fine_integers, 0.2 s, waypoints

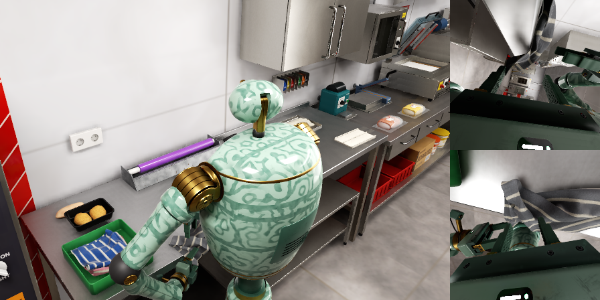R 282 67 83, 0 1 -100, 48 -88 -1, 53. L 207 105 4, 45 -89 -9, 4 -8 100, 78. Base. Camera -669 768 1105, 64 -59 -48, -67 -75 3
28155,6724,8337,-30378,-7689,7,5277,20750,10479,434,16309,3811,3542,7841,0,0,0

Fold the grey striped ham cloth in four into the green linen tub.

27819,6719,7204,-30276,-8086,12,5277,20759,10492,428,16305,3796,3553,7841,1,3,0
